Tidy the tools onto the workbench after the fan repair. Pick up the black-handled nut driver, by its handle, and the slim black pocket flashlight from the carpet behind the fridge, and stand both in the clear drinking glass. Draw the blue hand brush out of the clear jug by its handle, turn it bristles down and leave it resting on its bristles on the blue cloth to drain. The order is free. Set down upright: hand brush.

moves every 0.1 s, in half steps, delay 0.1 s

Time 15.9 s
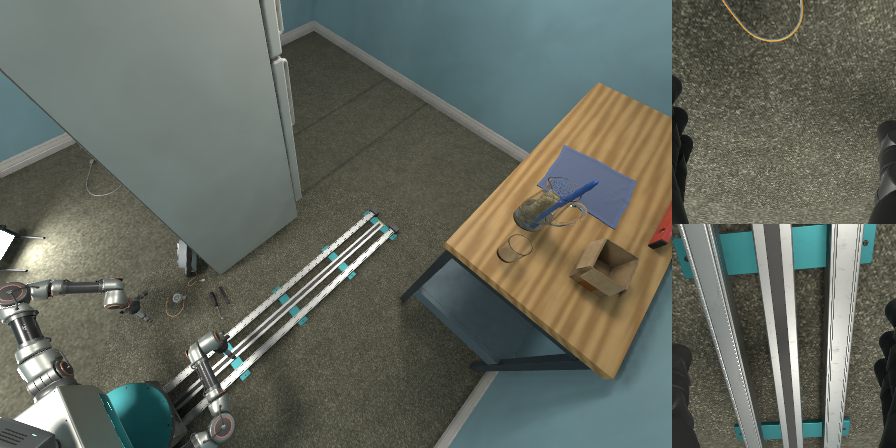C562 R363909285500600500432500573126t500425645i523574647m500574647r477574647e390854204 L245899330500600500568500427126t500576645i523426647m500426647r477426647e178794321

hold
R500496500 L500496500
R500484500e500484500 L500484500e500484500
R500468500e500468500 L500468500e500468500
R500456500e500458500 L500456500e500456500
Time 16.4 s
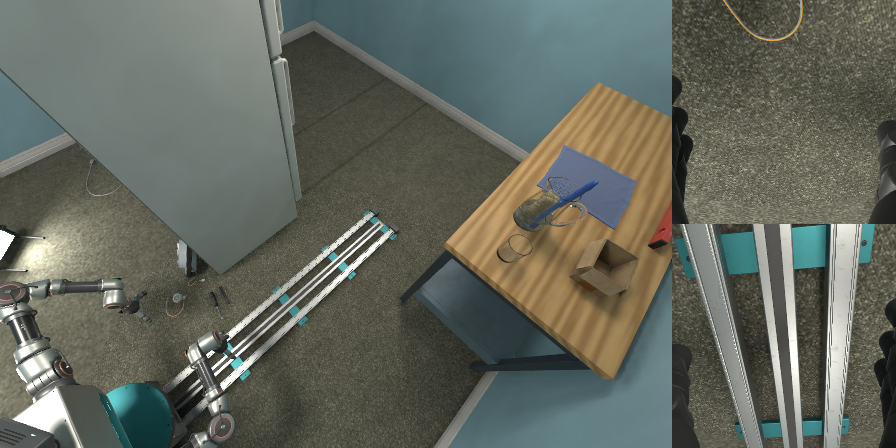C562 R363906285500600500432500573126t500425645i523574647m500574647r477574647e390853204 L245897330500600500568500427126t500576645i523426647m500426647r477426647e178792321

R500448500e502454501 L500448500e501448498
R500452500e502456501 L500452500e501452498
R500460500e500460500 L500460500e500460500
R500462500e500460500 L500462500e500462500
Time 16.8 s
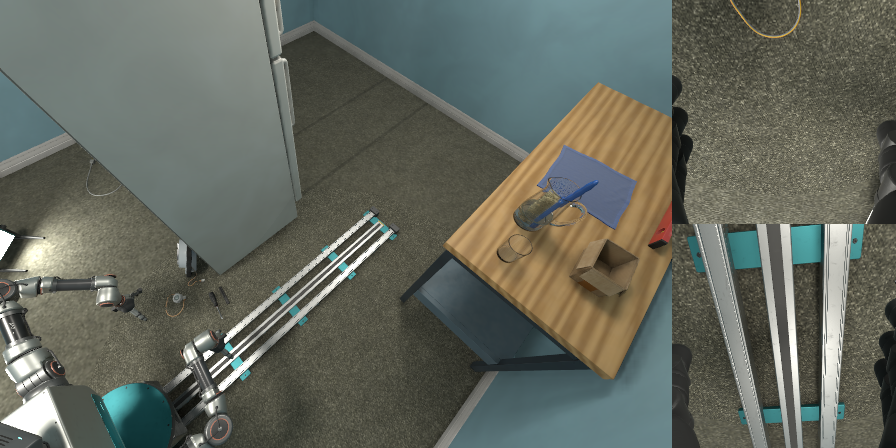C562 R363895285500600500432500573126t500425645i523574647m500574647r477574647e390843204 L245886330500600500568500427126t500576645i523426647m500426647r477426647e178781321

R500460500e500460500 L500460500e500460500
R500462500e500462500 L500462500e500462500
R500464500e500462500 L500464500e500464500
R500466500e500464500 L500466500e499466502
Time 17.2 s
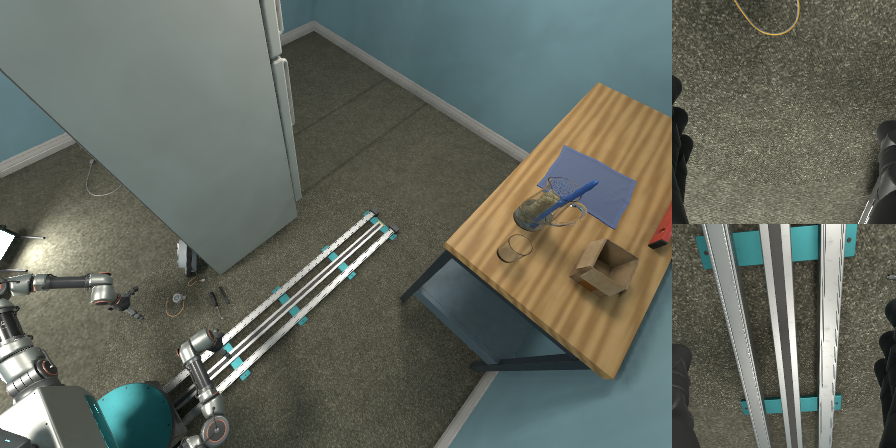C562 R363887285500600500432500573126t500425645i523574647m500574647r477574647e390834204 L245878330500600500568500427126t500576645i523426647m500426647r477426647e178773321

R500474500e498468499 L500474500e498474503
R500488500e497480498 L500486500e499488502
hold
R500500500
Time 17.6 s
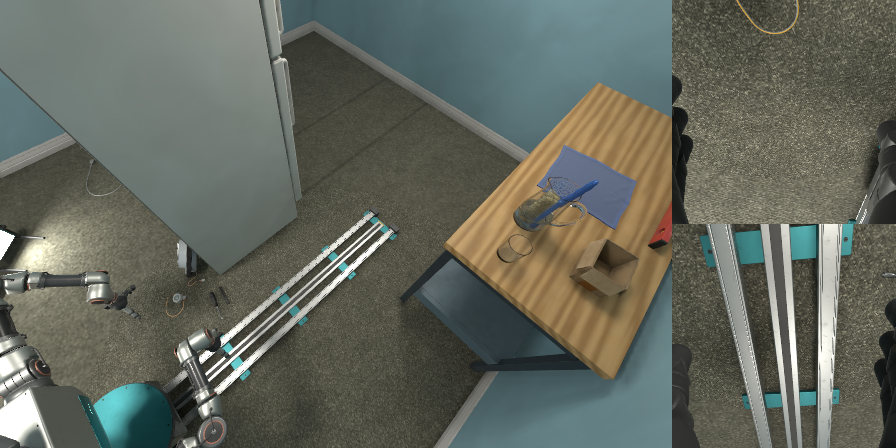C562 R363882285500600500432500573126t500425645i523574647m500574647r477574647e390828204 L245873330500600500568500427126t500576645i523426647m500426647r477426647e178767321

L500500500
hold
hold
B504500505
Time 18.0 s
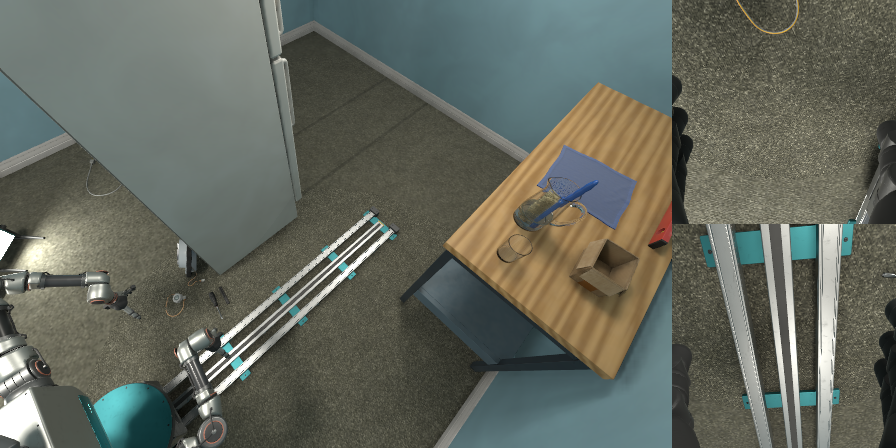C562 R363882285500600500432500573126t500425645i523574647m500574647r477574647e390828204 L245873330500600500568500427126t500576645i523426647m500426647r477426647e178768321

B513500514
B524500525
B533500535
B542498545
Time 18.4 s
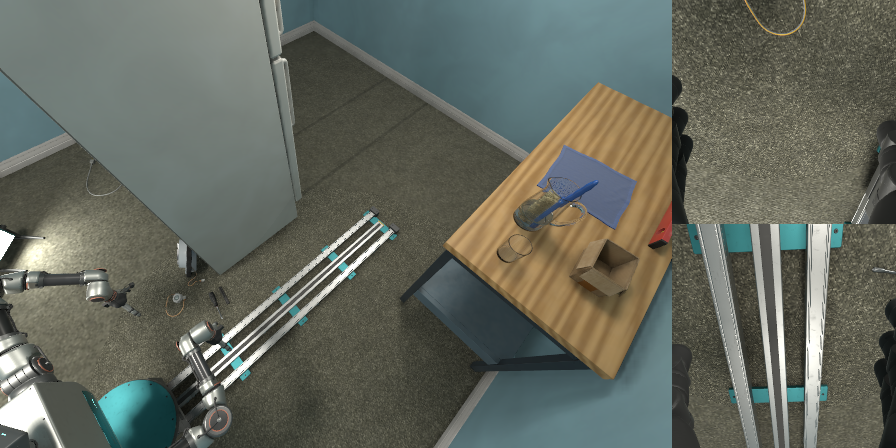C562 R362882295500600500428500569126t500425645i523574647m500574647r477574647e393828212 L243873334500600500572500431126t500576645i523426647m500426647r477426647e176768321

B550496553
B557495559
B561491564
B563487568
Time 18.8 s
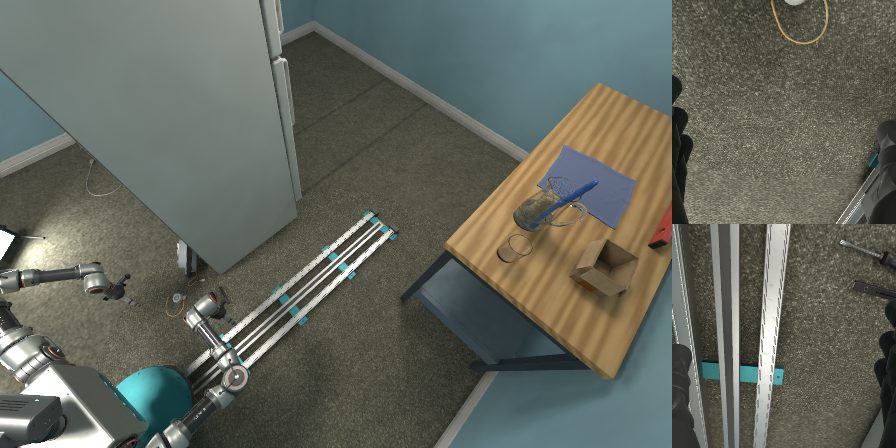C562 R361882325500600500417500556126t500425645i523574647m500574647r477574647e404828246 L237873343500600500583500443126t500576645i523426647m500426647r477426647e173767320

B565484569
B564481569
B561478567
B555476564
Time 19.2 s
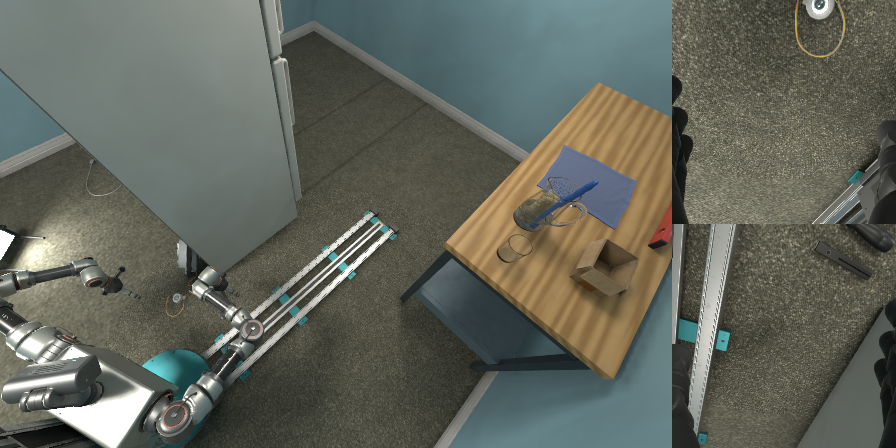C562 R356882358500600500407500538126t500425645i523574647m500574647r477574647e414828290 L231873350500600500593500462126t500576645i523426647m500426647r477426647e173767314

B549476558
B542477551
B534479543
B526483534
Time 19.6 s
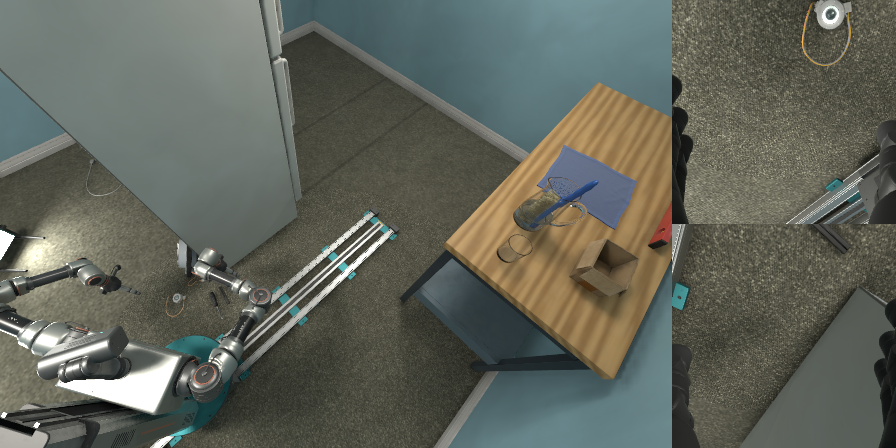C562 R351882380500600500402500522126t500425645i523574647m500574647r477574647e419828326 L229873351500600500598500478126t500576645i523426647m500426647r477426647e177767306

B518488524
B510493513
hold
hold
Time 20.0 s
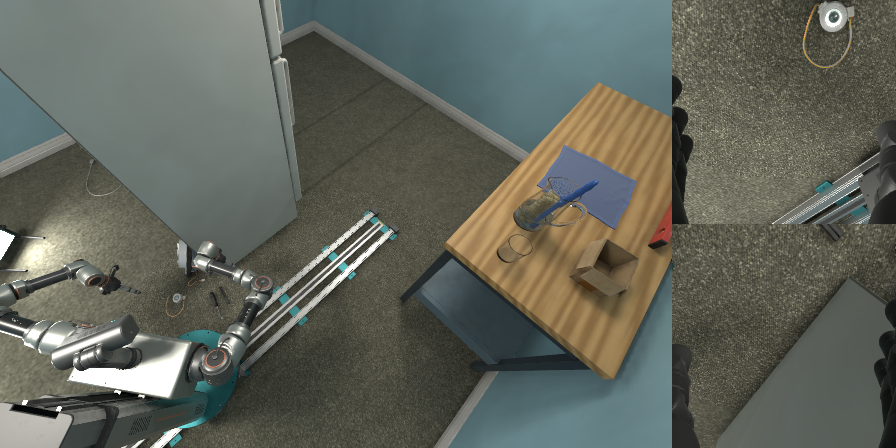C562 R348882387500600500401500515126t500425645i523574647m500574647r477574647e420828340 L228873350500600500599500485126t500576645i523426647m500426647r477426647e180768302

hold
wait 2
Rr500502499
Rr500509496
Rr500514493
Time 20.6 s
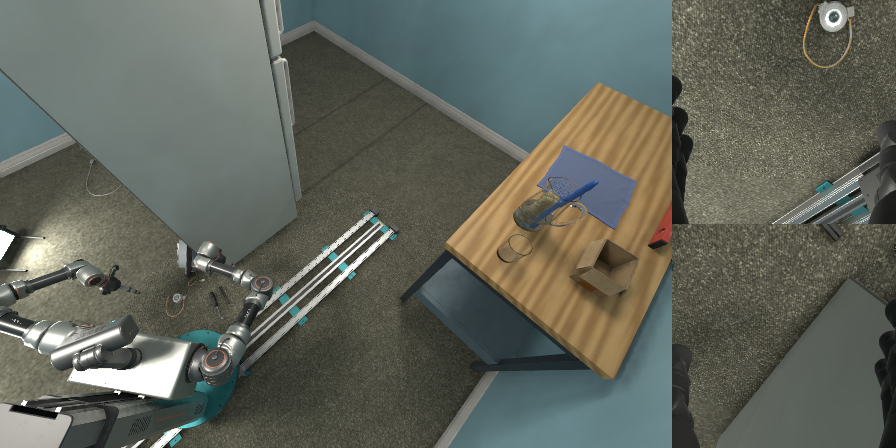C562 R348882387500600500401500516126t500425645i523574647m500574647r477575646e420828340 L228873350500600500599500484126t500576645i523426647m500426647r477426647e180768302

Rr500522487
hold
Rr500513491
Rr500508493
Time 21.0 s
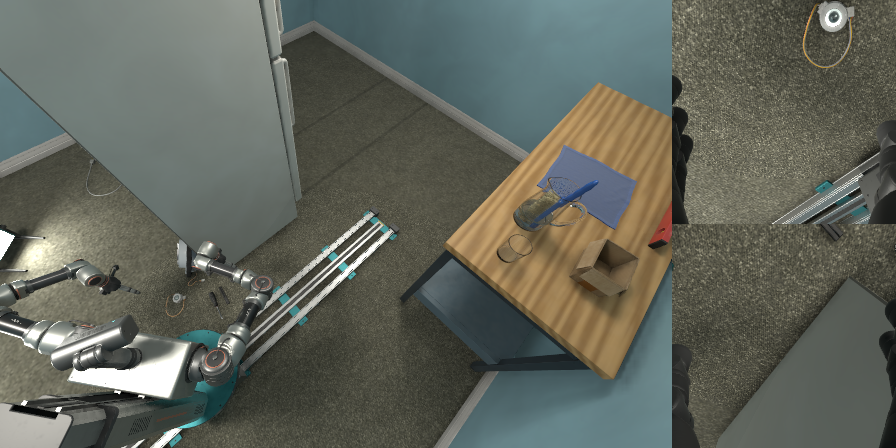C562 R348882387500600500401500516126t500425645i523574647m500574647r477596634e420828340 L228873350500600500599500484126t500576645i523426647m500426647r477426647e180768302

hold
hold
R514508483500492500500t500505500i500495500m500495500r500502499 L519508493498488492500t500495500i500505500m500505500r500505500
R529518462500482500500t500511500i500490500m500490500 L539518487496476483500t500489500i500511500m500511500r500511500
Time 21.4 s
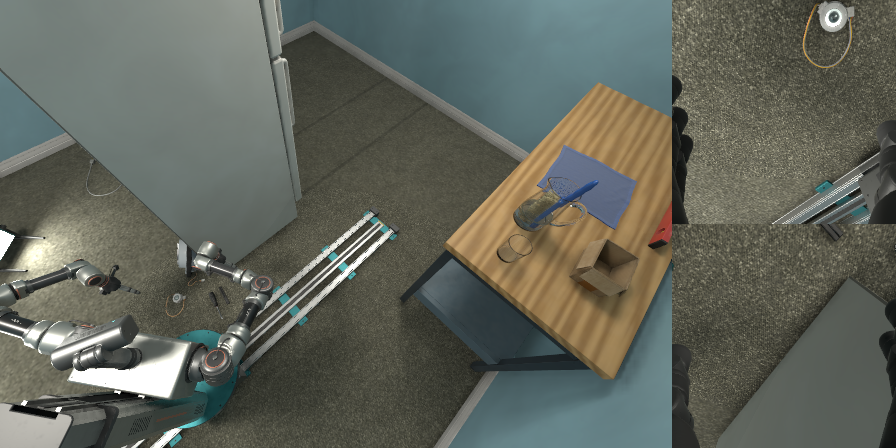C562 R349882387500600500401500515126t500425645i523574647m500574647r477602629e420828340 L229873350501600500599499486126t500576645i523426647m500426647r477426647e180768302

R544528443500474500500t500511500i500489500m500489500 L559526483495466475500t500488500i500512500m500512500r500512500
R554534430500470500500t500510499i500489499m500489499 L571530479492458468500t500490500i500511500m500511500r500511500
R562538423500466500500t500508499i500489499m500489499 L576528478491452466500t500493500i500511500m500511500r500511500
R561538420498464499500t500507500i500489500m500489500 L575526477488450466500t500494500i500511500m500511500r500511500
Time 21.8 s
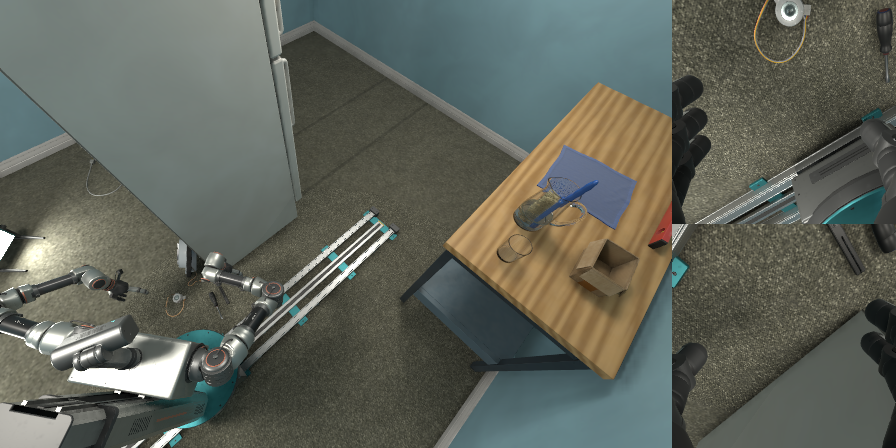C562 R359889374500600501400500494104t500437645i523559647m500559647r477603629e432831334 L243879346521598498597479514104t500563646i523441647m500441647r477441647e179776301

R562538419498464499500t500506500i500488500m500488500 L573522478486452467500t500494500i500511500m500511500r500511500
R562540419498464499500t500506500i500487500m500487500 L571518482485452469500t500493500i500504500m500504500r500504500
R564540420498464499500t500508500i500495500m500495500 L567512484483452470500t500492499i500504500m500504500r500504500
R563540421497464501500t500509500i500495500m500495500 L566510486481452471500t500492499
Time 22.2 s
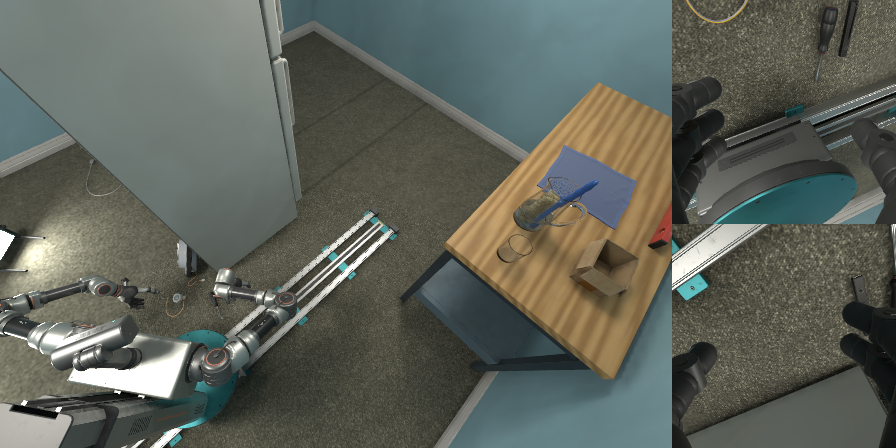C562 R373897356500600501406500467083t500444645i523545646m500545646r477603629e449833322 L259883342544590500577462551087t500556646i523451647m500451647r477451647e178785300

R558536425499468502500t500510500i500497500m500497500 L564508486478452471500t500497500i500504500m500504500r500504500
R551532433500472500500t500510500 L560506489476454470500t500501500i500501500m500501500r500501500
R540524449498478499500t500503500i500495500m500495500r500499501 L557504489475454472500t500499500
R526516467498484499500t500499499i500499500m500499500r500499500 L556502491474454474500t500491500i500504500m500504500r500504500
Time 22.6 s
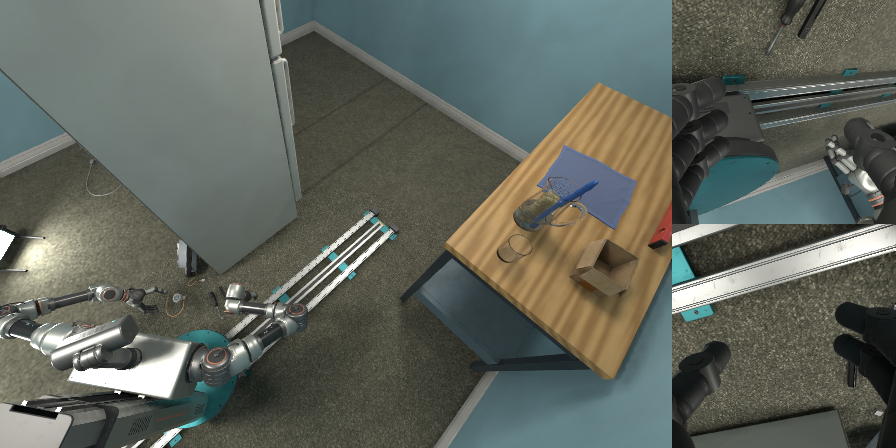C562 R385905340500600500416500446070t500454645i523542646m500542646r477603629e462833309 L273884339562578505544460580081t500552645i523454647m500454647r477454647e177794298

R514508483t500502499 L552500493472454473500t500497500i500499500m500499500r500499500
R505502496500498500500t500504500r500501499 L548500495471456474500i500499500m500499500r500499500
R500500500t500508500i500495500m500495500r500501499 L545500496469456475500
Rt500502500i500501500m500501500r500503498 L545500496469456475500
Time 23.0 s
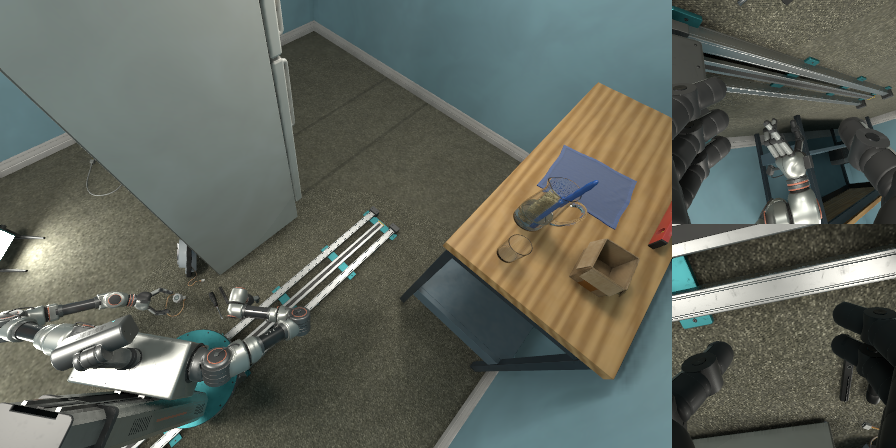C562 R387906337500600500419500441067t500456645i523541646m500541646r477599632e465833305 L284884338573567512506475597077t500548645i523454647m500454647r477454647e178804295

Ri500501500m500501500r500504496 L543500497469458475500
Rr500504497 L540500497467458474500
L535500497466458476500
L533502497463460476500
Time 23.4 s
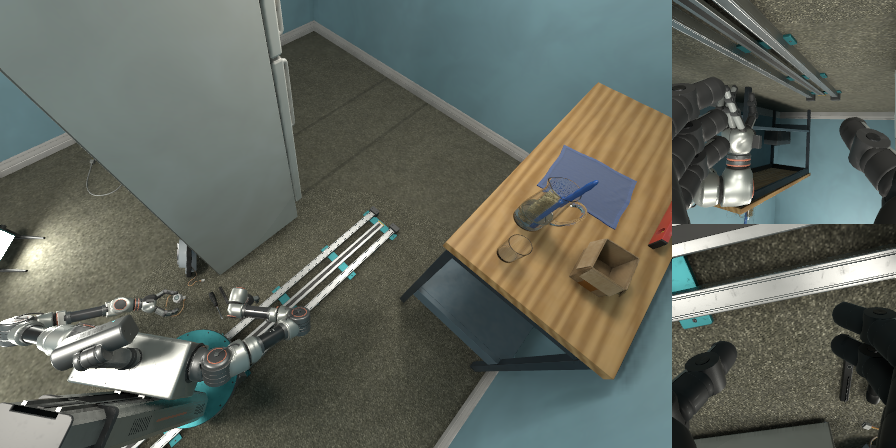C562 R387906337500600500419500441065t500457645i523540646m500540646r477603629e465833305 L294884337580556522472502596078t500549645i523453647m500453647r477453647e180814292

L532502499463460476500
L531504496463460476500
L528504497462460478500
L527506496462462478500
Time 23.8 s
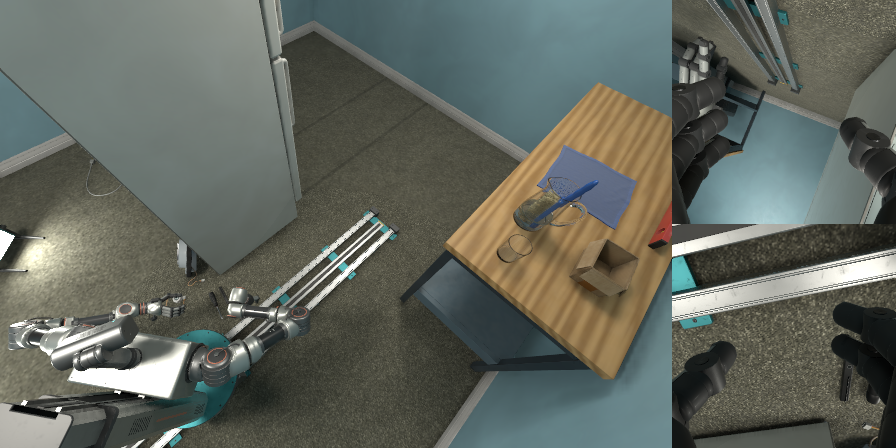C562 R387906337500600500419500441066t500457645i523541646m500541646r477601630e465833305 L300885337581550532448535578078t500549645i523453647m500453647r477453647e182822290

L525508495462462478500
L523510494460462477500
L522512492459462478500e519540479
L521514490459462478500e519538479
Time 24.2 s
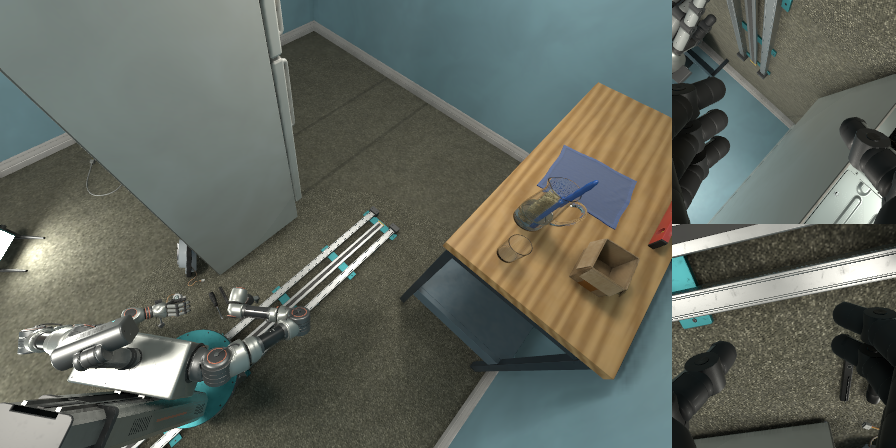C562 R387906337500600500419500441066t500457645i523541646m500541646r477601630e465833305 L306887336579547540438565545078t500549645i523453647m500453647r477453647e186831285

L520514487459464478500e524540470
L520516487458464480500
L520518484458464480500
L519518481458464480500
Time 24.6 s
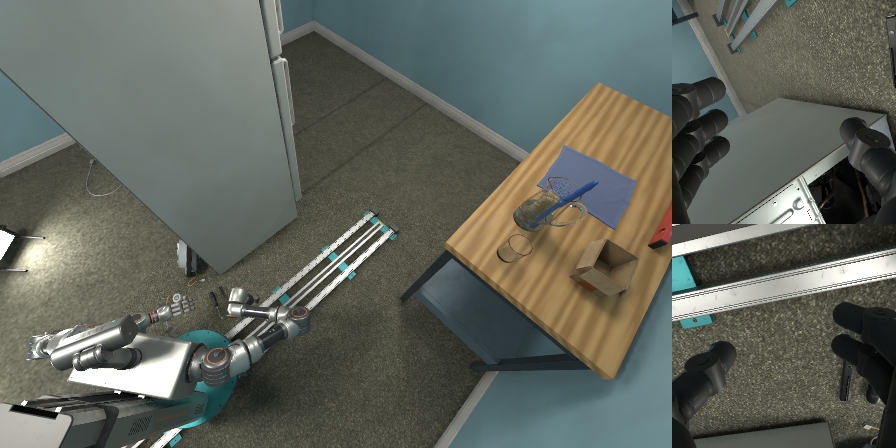C562 R387906337500600500419500441066t500457645i523541646m500541646r477601630e465833305 L310890333574549547443582504078t500549645i523453647m500453647r477453647e190840280

L519518479455464481500
L518520483457464482500
L511520502461460482500
L503518525466456483500
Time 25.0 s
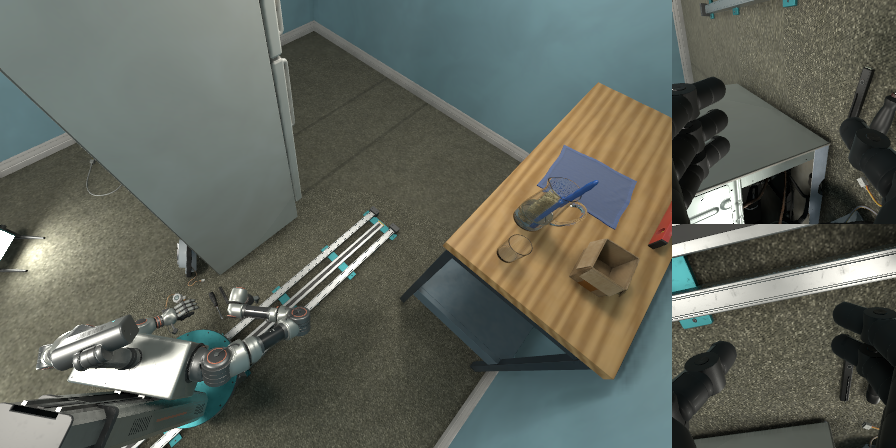C562 R387906337500600500419500441066t500457645i523541646m500541646r477601630e465833305 L314895330568554550461584463078t500549645i523453647m500453647r477453647e197848270

L495516552470452483500
L488516571474448485500e553546484
L483516575475448486500
L481516571475448486500
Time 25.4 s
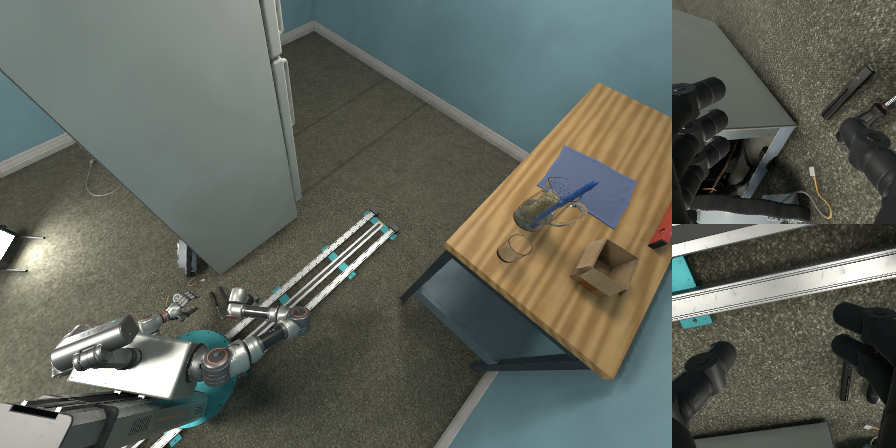C562 R387906337500600500419500441066t500457645i523541646m500541646r477601630e465833305 L312898342555558560490576435078t500549645i523453647m500453647r477453647e207858264

L481514566476448485500
L481516562476446485500
L481518555476446482500e576544492
L482518550476448482500
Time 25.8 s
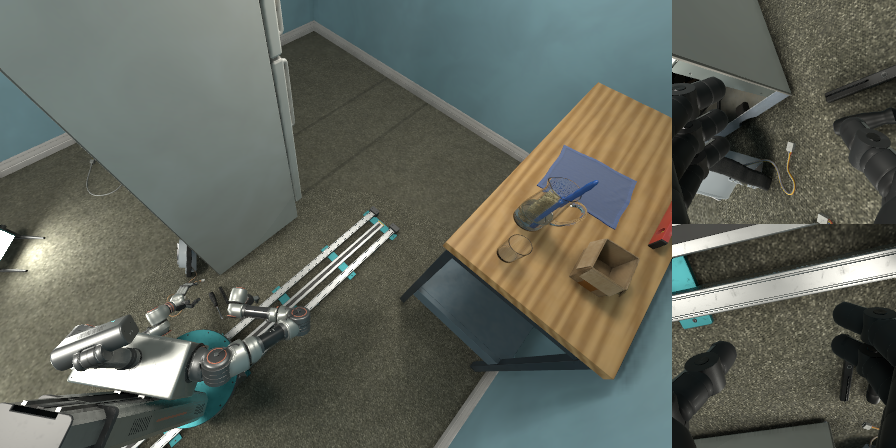C562 R387906337500600500419500441066t500457645i523541646m500541646r477601630e465833305 L308902356537565566527561425078t500549645i523453647m500453647r477453647e222867262

L482520546476448482500
L484522540476448482500
L486526533476448482500
L488526530476450482500e584524507
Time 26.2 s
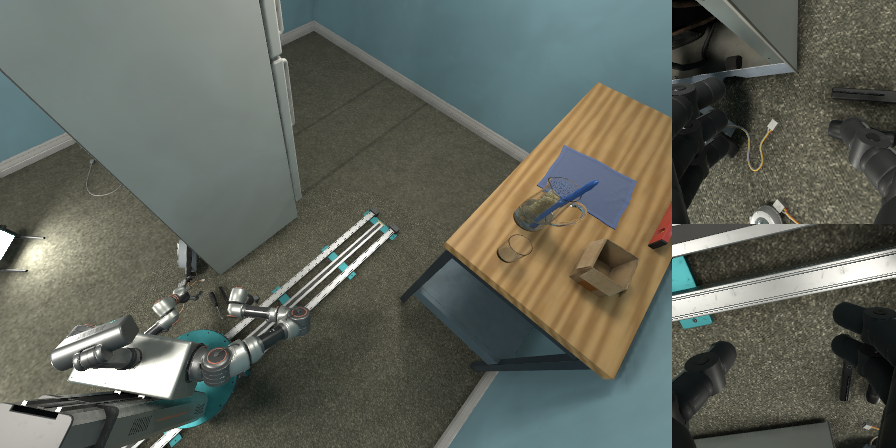C562 R387906337500600500419500441066t500457645i523541646m500541646r477601630e465833305 L303907366521573565563540434078t500549645i523453647m500453647r477453647e239875261

L492528523476450482500e583520511
L494530520476448482500e585516512
L496532514476448482500
L498534511473450483500
